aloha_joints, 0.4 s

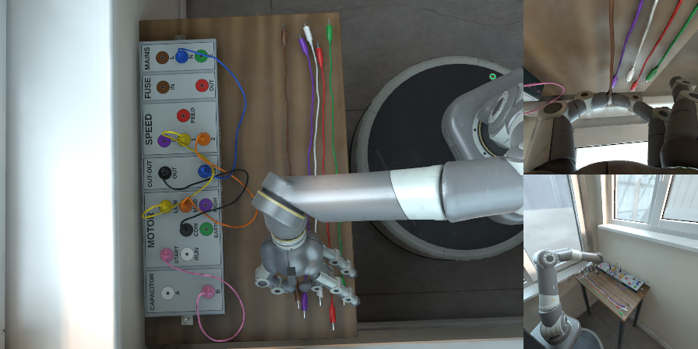R joints -37 25 -53 106 33 86 140, 596 98 58, 13 55 -82, -92 38 10, 4, tips 0 -16 159, 30 105 171, 0 12 161, -30 105 171. Torso joints 507. Base. Camera 614 12 1373, -4 -11 -99, -90 43 -1
[-0.648, 0.430, -0.933, 1.843, 0.576, 1.504, 2.437, 0.03, 0.000, -0.016, 0.159, 0.030, 0.105, 0.171, 0.000, 0.012, 0.161, -0.030, 0.105, 0.171, 0.507, 0.000, 0.000, 0.000]

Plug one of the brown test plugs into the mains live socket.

[-0.647, 0.431, -0.932, 1.842, 0.576, 1.506, 2.436, 0.00, 0.000, -0.010, 0.155, 0.030, 0.098, 0.176, 0.000, 0.002, 0.156, -0.030, 0.098, 0.175, 0.507, 0.000, 0.000, 0.000]
